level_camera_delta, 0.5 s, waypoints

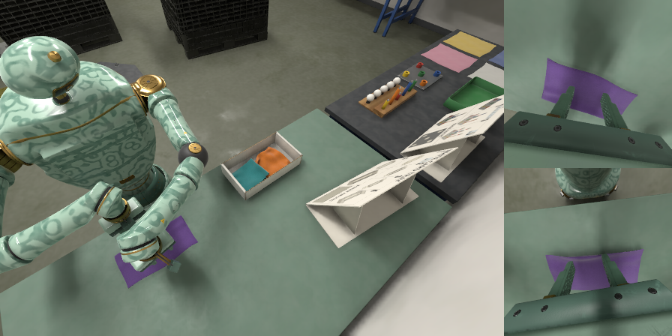R -378 735 265, -1 100 0, 71 1 70, 51. L -277 733 182, -10 99 13, -70 2 -71, 49. Base. Camera 818, 0 82 57, 100 0 0

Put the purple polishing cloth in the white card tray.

R519524497501515500500 L482522500505516508500 B500500500
